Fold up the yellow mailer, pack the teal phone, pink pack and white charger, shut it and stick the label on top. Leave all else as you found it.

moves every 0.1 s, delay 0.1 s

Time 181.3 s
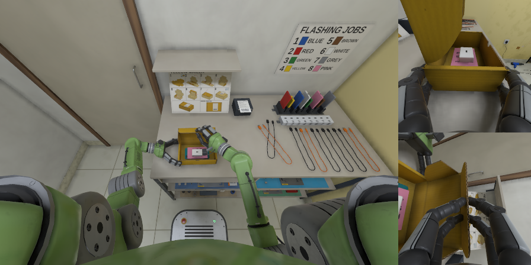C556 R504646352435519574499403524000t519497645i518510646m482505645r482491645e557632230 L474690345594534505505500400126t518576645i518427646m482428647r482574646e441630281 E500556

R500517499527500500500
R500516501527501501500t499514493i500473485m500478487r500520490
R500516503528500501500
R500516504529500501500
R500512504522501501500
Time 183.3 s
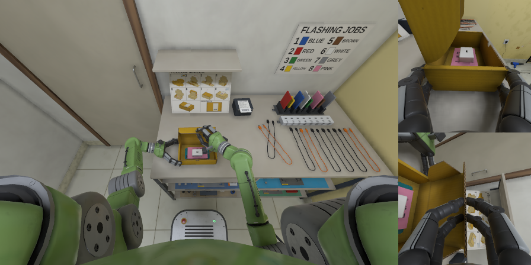C556 R504646352437529572498407536000t518495646i518508646m482506645r482492645e557633231 L474690345594534504505500400126t519575645i518427646m482428647r482574646e441630280 E500556

R501498500494500500500t500499500i500501500m500501500r500499500
R501498500494500500500m500501500
R501497500494500500500t500499500i500502500m500501500r500498500
R501497500494500500500t500498500i500502500m500501500r500498500
R501497500495501500500t500495500i500504500m500503500r500495500
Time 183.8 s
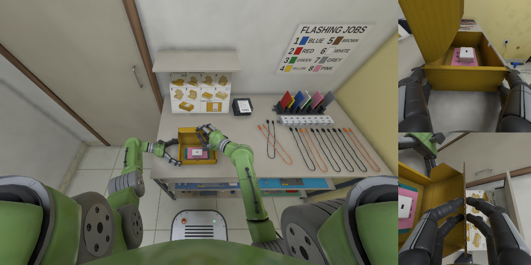C556 R504645352436536568498411545001t518492646i518510646m482509646r482491646e556632234 L474690345594534504505500400126t519575645i518427646m482428647r482574646e441630280 E500556

R500495498494500500500t500489500i500509500m500511500r500489500
R492485488493499500500t500484500i500514500m500517500r500484500
R485476479490499501500i500512500m500514500r500488500
R486474486481500500500i500508500r500493500
R492475501473501498500
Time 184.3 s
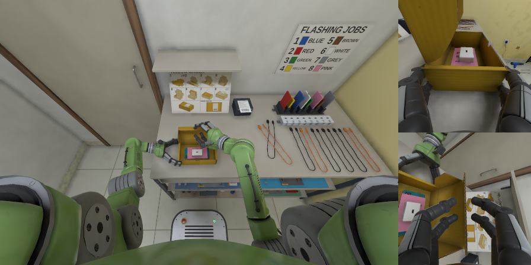C556 R501640348436545562498418557029t518477646i518522646m482523646r482476646e557628235 L474690344594534504505500400126t519575645i518427646m482428647r482574646e441630280 E500556

R496477512470502496500r500499500
R498481516469502496500e486473567 Lt500487504i500524506
R499487518468502495500e486475571
R500495521469502494500
R500504524470501494500
